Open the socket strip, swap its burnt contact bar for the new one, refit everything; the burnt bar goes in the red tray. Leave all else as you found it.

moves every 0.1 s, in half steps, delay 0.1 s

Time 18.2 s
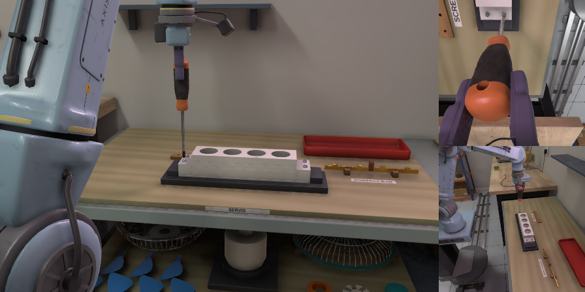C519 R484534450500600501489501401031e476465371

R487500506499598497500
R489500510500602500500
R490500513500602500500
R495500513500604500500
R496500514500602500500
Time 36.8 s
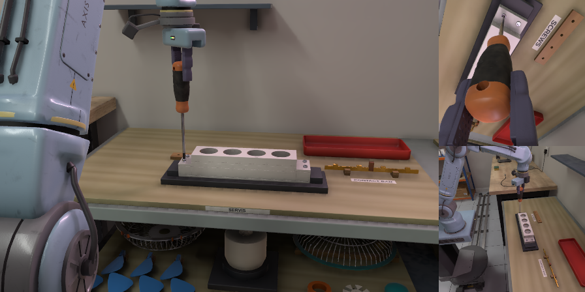C519 R482535457500600499429501571031e467468380

R490504489502390501500
R493504489502390501500
R495504488502390501500
R498504487500392500500
R501504487502394501500
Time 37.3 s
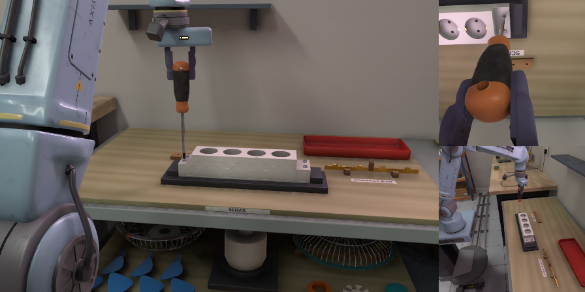C519 R481535454501600500403501477031e471467376

R504504486501394503500
R507504488499394502500
R508504491500394500500
R510504492502396501500
R513504494501398503500
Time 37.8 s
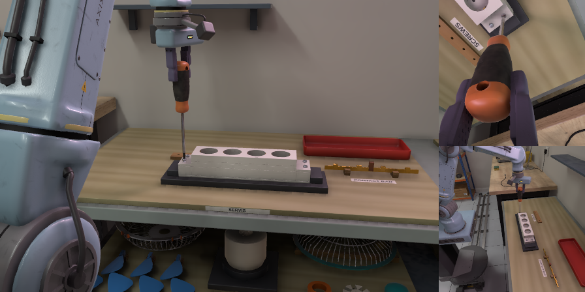C519 R482535451501600501464501407031e475465372

R514504496499398502500
R514504499500400500500
R514504499502398501500
R514504504501400503500e532508498
R513502505500400500500e533510503
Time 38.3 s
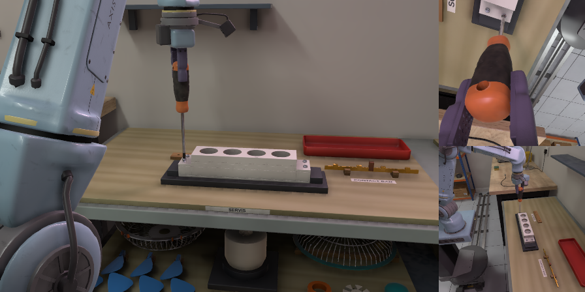C519 R486535450500600501547501412031e479466371

R509498505500430500500e521506501
R503490502
R498488499500522500500
R490492497500568500500
R487498495500592500500
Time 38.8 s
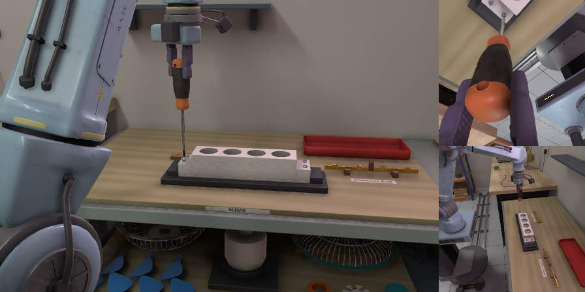C519 R486533451500600501559501420031e482466371

R488500497500596500500
R487500499500598500500
R487500502500598500500
R486498504501600498500
R489500507499600497500
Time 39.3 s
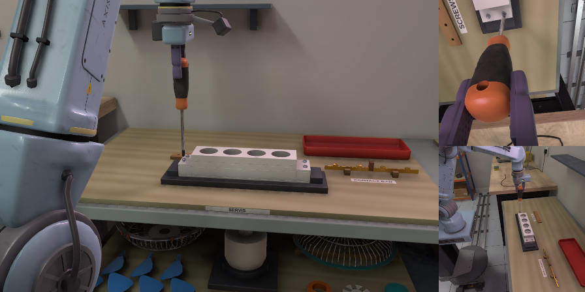C519 R483533451500600501471501404031e476465371

R489500510498602499500
R491500511500602500500
R493500512500602500500
R496500514500604500500
R500500516500606500500
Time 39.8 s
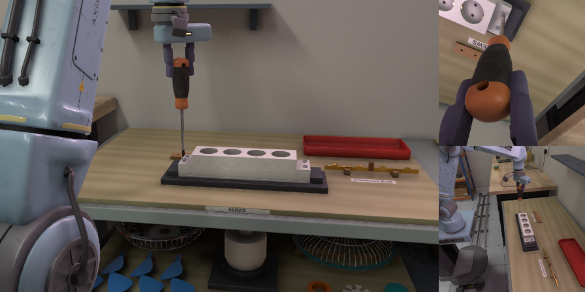C519 R481533454500600500405500469031e472466375

R502500515500606500500
R504500514498606499500
R508500514498608499500
R510500511500610500500
R512500507500608500500
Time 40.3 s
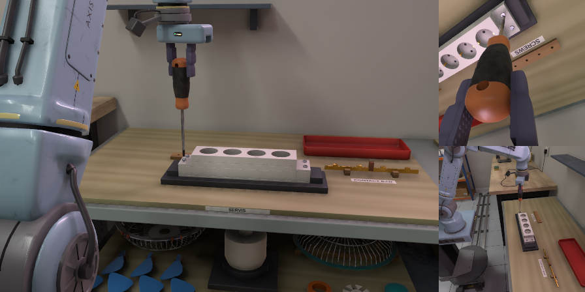C519 R482533457500600499418500557031e469468379

R513500505498606499500
R514500504498610499500
R516500500501612498500
R516500496501610498500
R513500494500608500500
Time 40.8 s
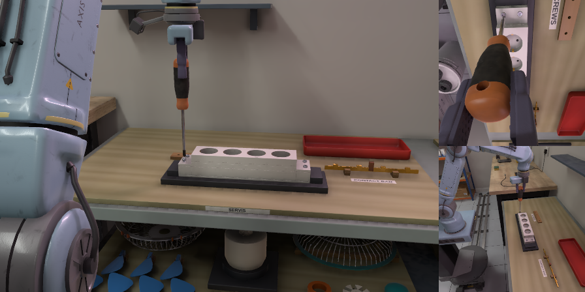C519 R486533458499600500517500598031e464469381

R511500493500606500500
R509498489500608500500e490496494
R508498486500608500500
R506500485500608500500
R502500485500608500500
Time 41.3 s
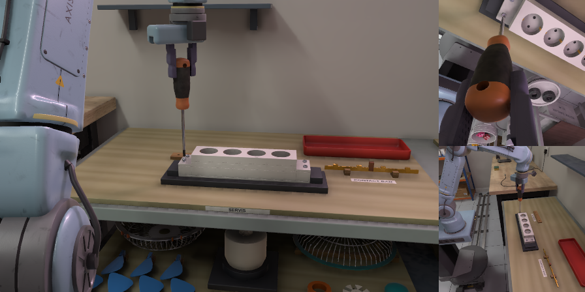C519 R489533455499600500589501546031e461469381

R498500485500608500500
R496500486501606498500
R493500489499602497500
R493500489500594500500
R495508492500556500500
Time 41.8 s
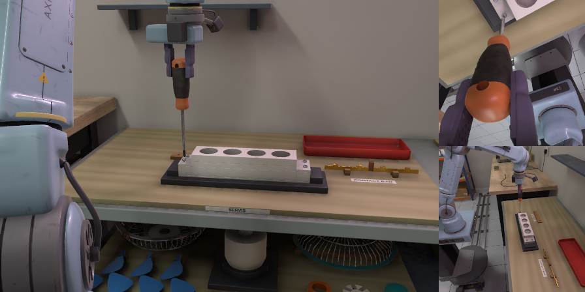C519 R487534451499600501583501444031e453468379

R499512497500518500500
R500508500
hold
hold
R501502503500492500500
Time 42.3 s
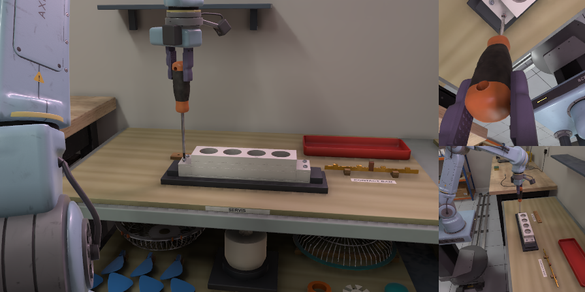C519 R487535451499600501578501437031e453468379

R503504507500454500500
R507504511500414500500
R506504513500396500500
R505504515500392500500
R502504515500392500500
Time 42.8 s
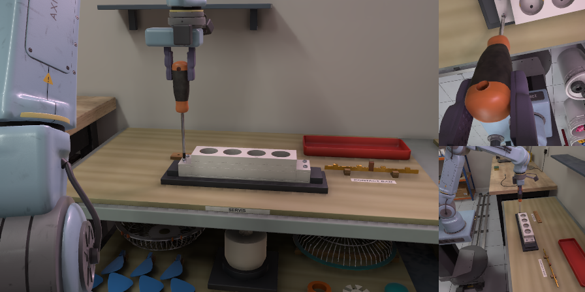C519 R488535453499600501600501504031e458468380

R500504516499392502500
R496504514500392500500
R494504515500388500500
R493500512500408500500
R498490511500462500500
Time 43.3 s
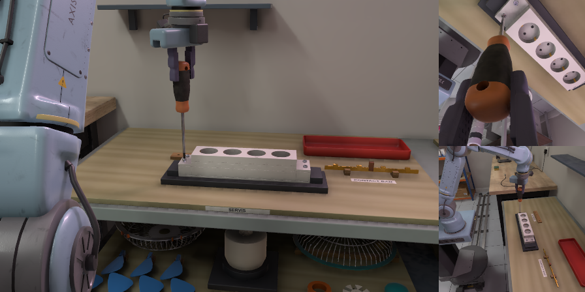C519 R488535457499600500559501581031e462469381

R503482507500516500500
R509486505503562499500
R508494502503590499500
R506498501500600500500
R504500500500606500500
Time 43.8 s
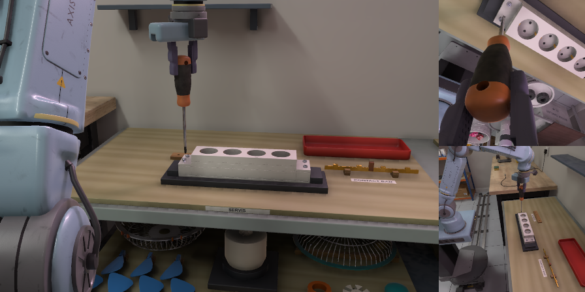C519 R489532458499600501591501542031e461470383

R501500498500606500500
R499500497500604500500
R496502500500596500500e481504505
R495504501500586500500
R496506502500564500500
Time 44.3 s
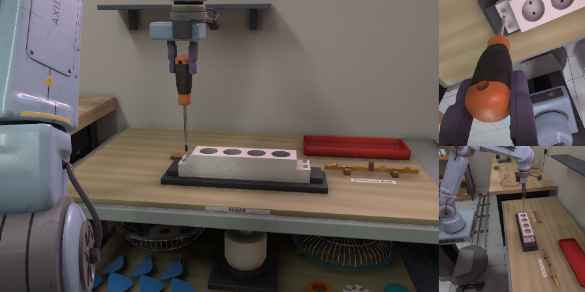C519 R489533458499600501588501452031e455471385

R499508502500540500500
R500504500501518498500
hold
R499500502500500500500
R499500502
